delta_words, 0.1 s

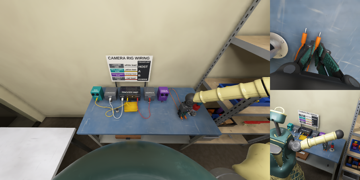R 427 762 425, 0 100 -1, -100 0 -4, 11. Base. Camera 780, 0 72 70, 100 0 0

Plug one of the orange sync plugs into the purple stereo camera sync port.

R right 1 tipaway 0 close 11 B500500500
